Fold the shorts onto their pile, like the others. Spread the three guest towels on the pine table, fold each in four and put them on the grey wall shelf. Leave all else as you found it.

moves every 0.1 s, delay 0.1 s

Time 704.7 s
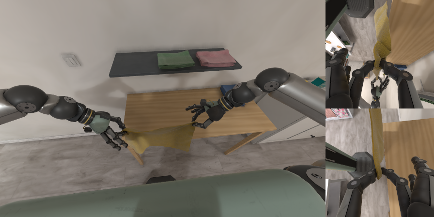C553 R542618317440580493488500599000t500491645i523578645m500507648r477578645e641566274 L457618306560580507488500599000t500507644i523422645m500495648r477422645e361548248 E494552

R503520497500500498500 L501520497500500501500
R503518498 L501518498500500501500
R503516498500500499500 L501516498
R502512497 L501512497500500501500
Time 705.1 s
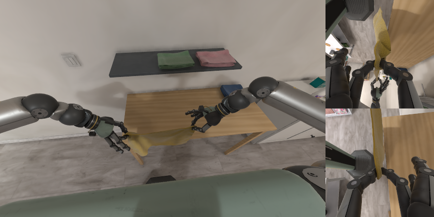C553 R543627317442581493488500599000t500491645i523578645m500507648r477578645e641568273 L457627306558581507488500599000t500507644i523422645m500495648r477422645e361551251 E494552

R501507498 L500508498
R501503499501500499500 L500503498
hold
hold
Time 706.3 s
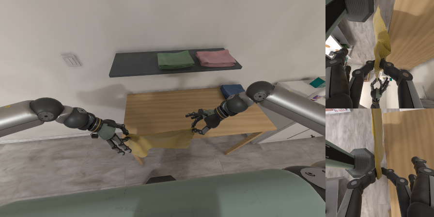C553 R544631316443582493488500599000t500491645i523578645m500507648r477578645e641569272 L457631305557582507488500599000t500507644i523422645m500495648r477422645e361552252 E494552

hold
hold
hold
hold
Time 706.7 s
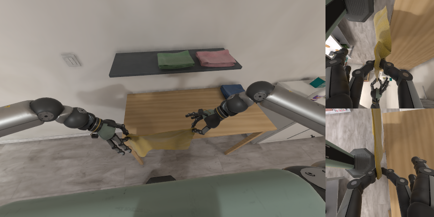C553 R544631316443582493488500599000t500491645i523578645m500507648r477578645e641569272 L457631305557582507488500599000t500507644i523422645m500495648r477422645e362552252 E494552

hold
hold
hold
hold
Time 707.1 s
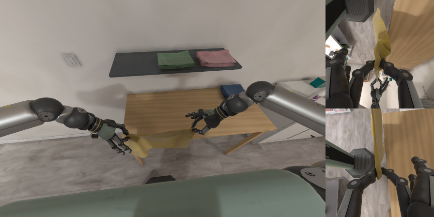C553 R544631316443582493488500599000t500491645i523578645m500507648r477578645e641569272 L457631305557582507488500599000t500507644i523422645m500495648r477422645e361552252 E494552

hold
hold
B502500500
B511500500
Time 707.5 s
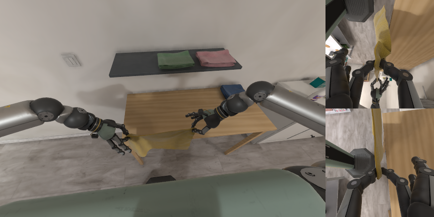C553 R544631316443582493488500599000t500491645i523578645m500507648r477578645e641569272 L457631305557582507488500599000t500507644i523422645m500495648r477422645e361552252 E494552

B524500501
R499501503499500500500 B536500501
B543500501
B543500501
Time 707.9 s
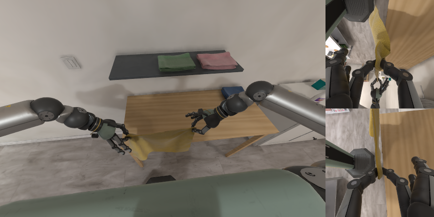C552 R544631317443582494488499599000t500491645i523578645m500507648r477578645e640569277 L457631307557582508488499599000t500507644i523422645m500495648r477422645e361553257 E494552

B538500501
B527500501
B512500500
hold
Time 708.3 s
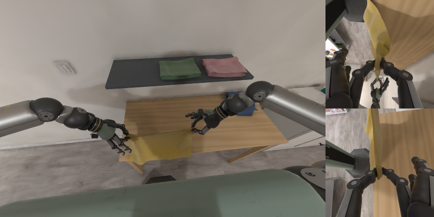C553 R544631315443582492488501599000t500491645i523578645m500507648r477578645e641569270 L457631304557582507488500599000t500507644i523422645m500495648r477422645e362552249 E494552

hold
hold
hold
hold
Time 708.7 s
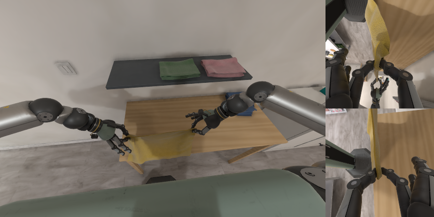C552 R544631316443582493488500599000t500491645i523578645m500507648r477578645e641569274 L457631306557582508488499599000t500507644i523422645m500495648r477422645e361552253 E494552

hold
hold
hold
hold
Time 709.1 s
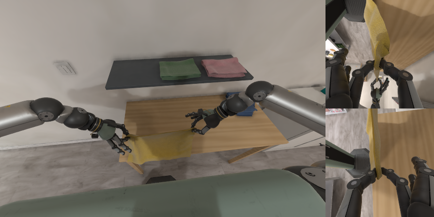C553 R544631316443582493488501599000t500491645i523578645m500507648r477578645e641569272 L457631305557582507488500599000t500507644i523422645m500495648r477422645e362552251 E494552

hold
hold
hold
hold
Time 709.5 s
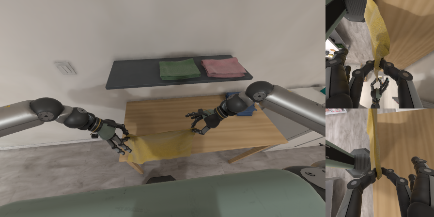C553 R544631316443582493488500599000t500491645i523578645m500507648r477578645e641569272 L457631306557582507488500599000t500507644i523422645m500495648r477422645e362552252 E494552

hold
hold
hold
hold
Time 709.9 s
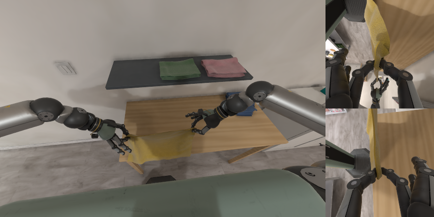C553 R544631316443582493488500599000t500491645i523578645m500507648r477578645e641569272 L457631305557582507488500599000t500507644i523422645m500495648r477422645e362552252 E494552

R500503502 L500503502
R500507504 L500506504
R499511507 L499511508
R499514510501501500500 L499514511
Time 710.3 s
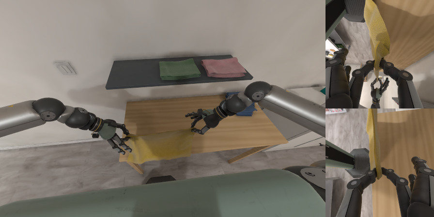C553 R544633317443582493488500599000t500491645i523578645m500507648r477578645e640570273 L457632307557582507488500599000t500507644i523422645m500495648r477422645e362553253 E494552

R499517513502501499500 L499518512501500501500
R499519514 L499520514
R499520514 L498520515
R499520514501501499500 L498519515501500501500
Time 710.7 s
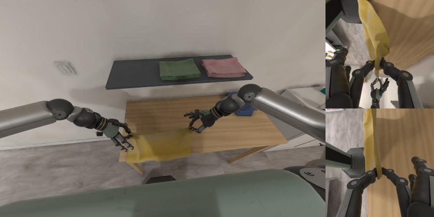C553 R543639322443582495489499599000t500491645i523578645m500507648r477578645e637575276 L457639311557582508488499599000t500507644i523422645m500495648r477422645e364556258 E494552

R499520515 L499519515
R498519515502501500500 L498519515
R498519514 L498519515500499501500
R499519514501501499500 L498519515
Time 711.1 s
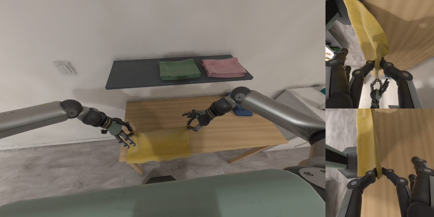C553 R542649330444583496490498599000t500491645i523578645m500507648r477578645e634581279 L456649320556583508488499599000t500507644i523422645m500495648r477422645e367559264 E494552

R499518515 L498519514501500501500e509505515
R498518515501500499500 L499518514
R498518515502501499500 L498518515
R499518515 L498518515501499501500
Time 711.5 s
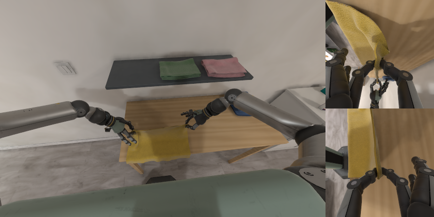C553 R542657336444583497491497600000t500491645i523578645m500507648r477578645e629586283 L455657326555583508487498599000t500507644i523422645m500495648r477422645e371562270 E494552

R499517514 L498517514
R498516514 L498516515
R498516515502501499500 L498516515
R498516515 L499515515501499501500
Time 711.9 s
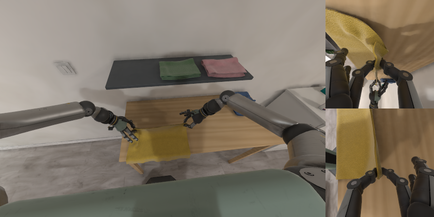C553 R541666344445583499491496600000t500491645i523578645m500507648r477578645e624590286 L454666334554584509487498599000t500507644i523422645m500494648r477422645e375566275 E494552

R499515515 L498515515
R499514515501501500500 L498514515502499500500
R498514515502501499500 L499513515
R498514514502501499500 L498513514
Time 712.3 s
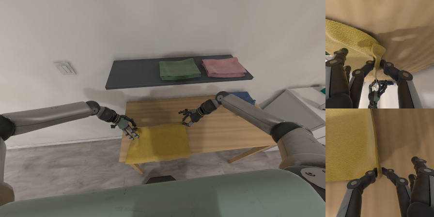C553 R540673351445584501492494600000t500492645i523578645m500507648r477578645e619594290 L453673341554584511486496599000t500507644i523422645m500494648r477422645e379570280 E494552

R498513515 L498511515502499501500
R498511515501501499500 L498510515
R498509515502501499500 L498508515
R499507514502501499500 L498507515501499500500
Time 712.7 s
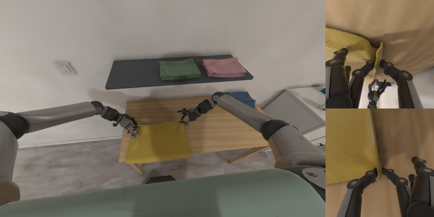C553 R539679357446584503493492599000t500492645i523578645m500507648r477578645e613596294 L453678347553584513485495599000t500507644i523422645m500494648r477422645e383573284 E494552

R499506514502501498500 L499506515502499500500
R499505515502501498500 L499505514
R498504513502501499500 L498503513
R499503510502501499500 L499502511
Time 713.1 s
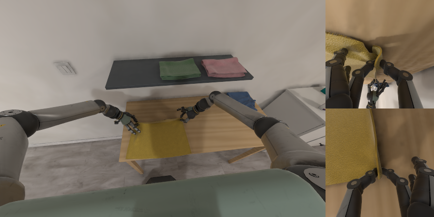C553 R538683365448585506494490599000t500492645i523578645m500507648r477578645e608597297 L452682355553584515484493598000t500507644i523422645m500494648r477422645e388575287 E494552

R499501508 L499501508
R499500506501501499500 L499500505
L499500502
hold
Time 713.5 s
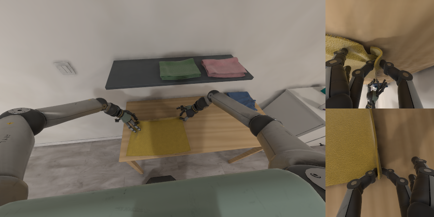C553 R538684369449586508495488599000t500492645i523578645m500507648r477578645e605597299 L451683359553584515484493598000t500507644i523422645m500494648r477422645e391576289 E494552

hold
L500499499501500500500
hold
hold
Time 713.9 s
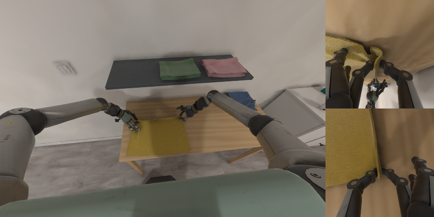C553 R538684369449586508496488599000t500492645i523578645m500507648r477578645e605597299 L451683359553584515484493598000t500507644i523422645m500495648r477422645e391576289 E494552

R500499500 L499499500
R500499501 L499499501
R499499502501501500500 L499498503501499500500
R499499503502501500500e499497502 L499497504
R500499504503501500500 L499497504
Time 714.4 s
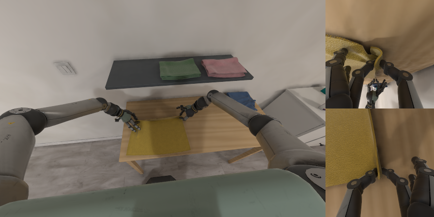C553 R537684370449586509496487599000t500492645i523578645m500507648r477578645e605597300 L451682360553583516483492598000t500507644i523422645m500495648r477422645e391576289 E494552

R500498505503501500500 L499497504501500500500
R500499504502501500500 L500497504
R499498503502501500500 L499497504
R499499502502501500500 L499497503
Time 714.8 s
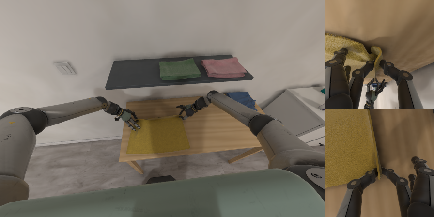C553 R537684372449585513497484599000t500492645i523578645m500507648r477578645e605597300 L450682362553583516483492598000t500507644i523422645m500495648r477422645e392576290 E494552

R500499501
R500499500 L500499500
hold
R500499499 L500499499
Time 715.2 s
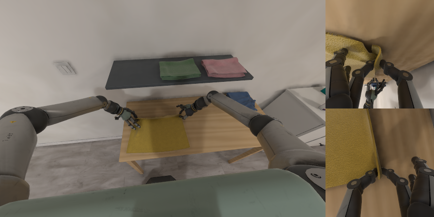C553 R537684374449585515498482598000t500492645i523578645m500507648r477578645e605597299 L450681363553583516483492598000t500507644i523422645m500495648r477422645e392576291 E494552

hold
Rt500526485m500460471 Lt500477486m500540470
Rt500515491i500506497m500473482r500506497 L499498499t500488492i500494497m500526482r500494497
R500498500501501501500t500492498i500517491m500502495r500514492 L499498500501499500500t500510499i500485491m500497495r500483490
R501497501t500477500i500520488m500523498r500523485 L498497501502499501500t500524501i500482489m500475498r500482489
R501497502501501500500t500473501i500518488m500527499 L498496501502499501500t500528502i500483489m500472499
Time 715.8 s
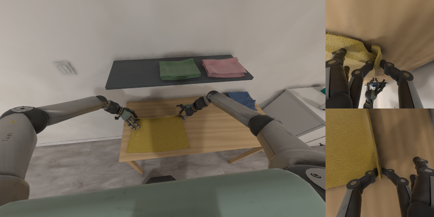C553 R537684374449585515499482598000t500491644i523584642m500508648r477583643e605597299 L450681364553583517482491598000t500508643i523417643m500493648r477416643e392576290 E494552

R501497503502501500500t500476501i500511491m500526501r500512491 L498495503502499500500t500525501i500487490m500474500r500488491
R501497502502501500500t500488500m500512500 L497495503502499500500t500512500m500488500
R501496502502501500500m500503500r500502498 L497495503503498500500m500497500
R501496503502501500500t500499500 L497495503503498500500
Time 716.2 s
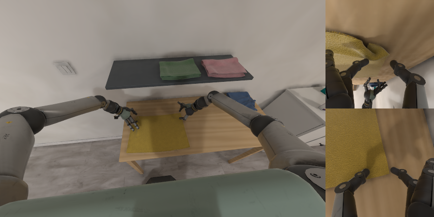C553 R538683375449584518500480598050t500466645i523600631m500534647r477602630e606597299 L449680365552583520481488597051t500535645i523400631m500466646r477399631e391575290 E494552

R501497503502501500500i500503498m500499500 L497496502502499500500t500499500m500501500
R500497502502501500500 L498496502502499500500m500501500
R500497501i500504497 L498497502
R500497501i500502498
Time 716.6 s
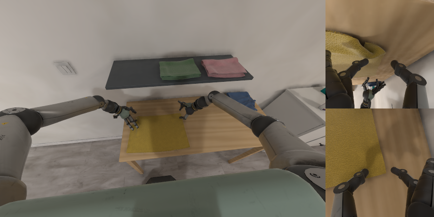C553 R538682377449584520502477597051t500465645i523600631m500534647r477602629e607597298 L448678367551583524479485597051t500535645i523398629m500466646r477398629e389575288 E494552

L500498500
R500499499
Ri500502498
Ri500503497 L500499498
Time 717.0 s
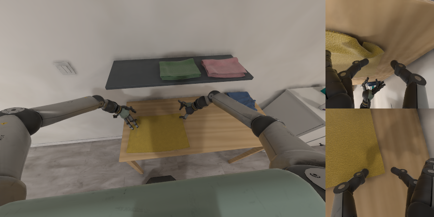C553 R538682377449584521502477597051t500465645i523600631m500534647r477602629e607597298 L447678367551582525478484596050t500535645i523398629m500467646r477398629e389575288 E494552

Rt500498500m500502500 Lt500502500m500498500
R499498496501500500500t500495500m500505500 L500498497500498500500t500506500m500495500
R499496493502499500500t500491500m500508500 L501496496499497499500t500509500m500491500
R498494490502497499500t500489500m500511500 L501494494498495499500t500511500m500489500e497496499
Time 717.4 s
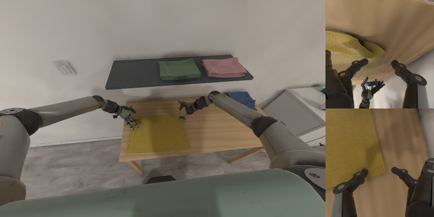C553 R538681376449583522502476597056t500463645i523600631m500536647r477602629e608597298 L447677367551582525477485596055t500537645i523398629m500464646r477398629e389575288 E494552

R498494487502496499500t500488500m500512500 L501493492497494498500t500512500m500488500
R497494484502495499500t500490500 L502493491496493497500t500513500m500488500
R496493483502495499500m500506500 L503494489495492498500t500513500m500488500
R496492483503494498500 L503495490495492498500t500513500m500488500
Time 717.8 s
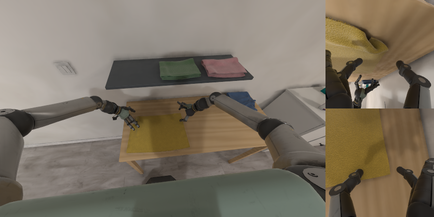C553 R537679371449583521495473596079t500451645i523600631m500548647r477602629e611597295 L448675364551582526467491594082t500550645i523398629m500450647r477398629e386573286 E494552

R495493482503494498500 L503496490495491497500t500513500m500489500
R495494482502494498500 L503498490496492497500t500510500m500492500
R494494482502493497500 L503499490496493498500
R494495483503492496500 L503499490496493498500
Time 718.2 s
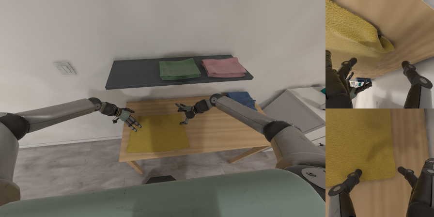C553 R535676364450584520486469594083t500449645i523600631m500550647r477602629e615596292 L450673360551582527455499589107t500563645i523398629m500438647r477398629e383574283 E494552

R494495483503492496500 L504500490496493498500t500501500
R494495482503492496500 L504501491496493498500
R493495482503492496500 L504501491496493497500
R493496482503492495500 L504502491497493498500
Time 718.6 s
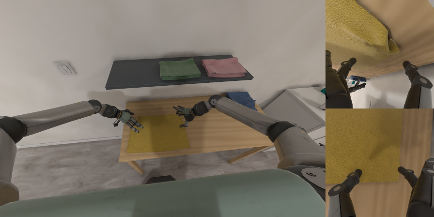C553 R532674357453586519474466590084t500449645i523600631m500550647r477602629e617594291 L451674356550582527447505584110t500565645i523398629m500437647r477398629e381575280 E494552

R493496483503492495500 L504503491497493498500
R493496485502493496500 L504503492497493498500
R493497487502494497500 L504504493497495498500
R494498489502495498500 L503503495497496499500
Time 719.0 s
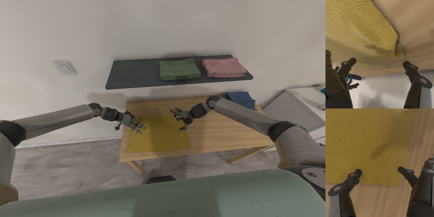C553 R529673349457589517460464584084t500449645i523600631m500550647r477602629e618594291 L453676353550582528437512577110t500565645i523398629m500437647r477398629e380577278 E494552

R497499492501497499500 L502502496498497499500
R499499496500498499500
R500499498
hold
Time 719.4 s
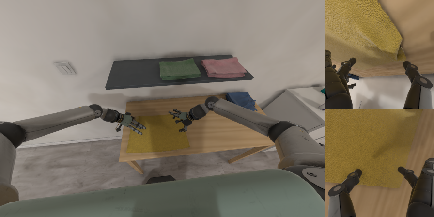C553 R528673347458589516456464582084t500449645i523600631m500550647r477602629e618594291 L454677352550582528435515574110t500565645i523398629m500437647r477398629e380578278 E494552

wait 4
R500499500
hold
hold
hold
L501501499
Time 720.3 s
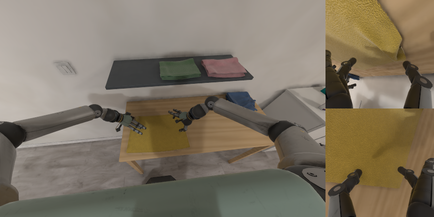C553 R528672347458589516456464582084t500449645i523600631m500550647r477602629e618594291 L454677352550582528435515575110t500565645i523398629m500437647r477398629e380578277 E494552

L502503499
L503506499
L503507499
L504507499
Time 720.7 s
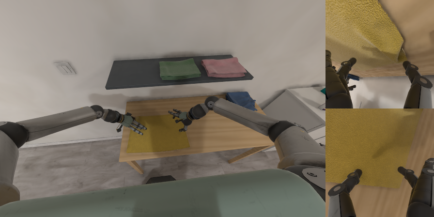C553 R528672347458589516456464582084t500449645i523600631m500550647r477602629e618594291 L455679352550582528435515575110t500565645i523398629m500437647r477398629e381579278 E494552

L504508499
L503508499
L503506499
L503505498
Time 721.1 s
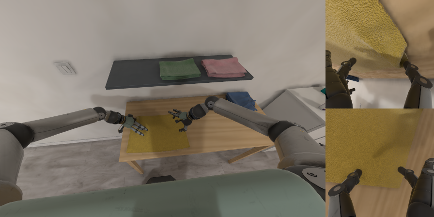C553 R528672347458589516456464582084t500449645i523600631m500550647r477602629e618594291 L456683352550582528435515575110t500565645i523398629m500437647r477398629e383581279 E494552

L502504498
L501503499
L501503499
hold
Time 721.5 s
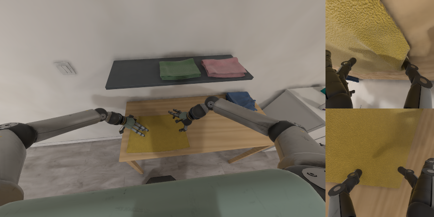C553 R528672347458589516456464582084t500449645i523600631m500550647r477602629e618594291 L457685352550582528435514575110t500565645i523398629m500437647r477398629e384583279 E494552

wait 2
L499501499
L498501499
L495501500
L493501501
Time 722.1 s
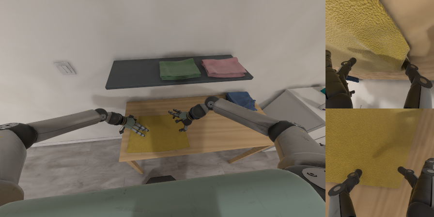C553 R528673347458589516456464582084t500449645i523600631m500550647r477602629e617594291 L457685352550582529435514575110t500564645i523398629m500437647r477398629e384583279 E494552

L492501501t500500499
L491501502
L490501503t500501499
L491501503
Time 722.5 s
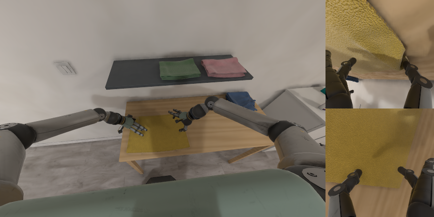C553 R528673347458589516456464582084t500449645i523600631m500550647r477602629e617594291 L454685353550582529435514575108t500563645i523398629m500437647r477398629e383583279 E494552

L492501503t500503500
L491501503
L491501504
R500500499 L492501505t500503500
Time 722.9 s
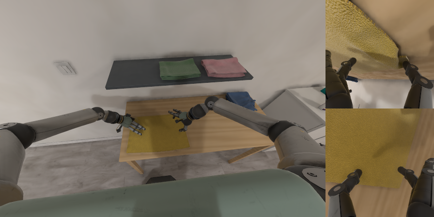C553 R528672347458589516456464582084t500449645i523600631m500550647r477602629e617594291 L451685354550582529435514575108t500563645i523398629m500437647r477398629e383582279 E494552

L493501505
L493501504
L495501503t500503499
L496501502
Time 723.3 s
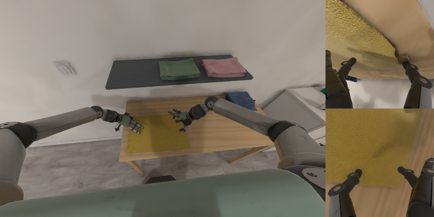C553 R528673347458589516456464582084t500449645i523600631m500550647r477602629e617594291 L448685357550582529435514575109t500564645i523398629m500437647r477398629e383582280 E494552

hold
hold
hold
L499499499
L499497499
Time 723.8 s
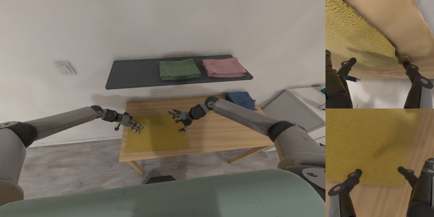C553 R528673347458589516456464582084t500449645i523600631m500550647r477602629e617594291 L447685358550582529435514575110t500565645i523398629m500437647r477398629e384582280 E494552

L499495499
L500492499
L500489499t500500501e499492503
L501488499t500499501
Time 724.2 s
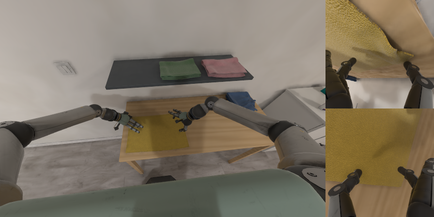C553 R528673347458589516456464582084t500449645i523600631m500550647r477602629e618594291 L447683357550582528435514575111t500566644i523398629m500437647r477398629e383581279 E494552

L501489499
L500492499t500498500
L500493500
L501494499
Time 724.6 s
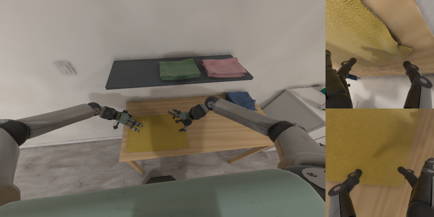C553 R528673347458589516456464582084t500449645i523600631m500550647r477602629e618594291 L447679357550582528435514575110t500565645i523398629m500437647r477398629e382578279 E494552

hold
hold
hold
L499501498
L498503496
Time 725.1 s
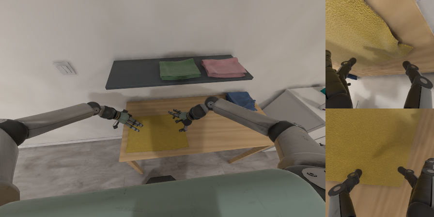C553 R528673347458589516456464582084t500449645i523600631m500550647r477602629e618594291 L447678357550582528435514575109t500564645i523398629m500437647r477398629e381577279 E494552

L497505494
L496507493
L496508493
L497508493
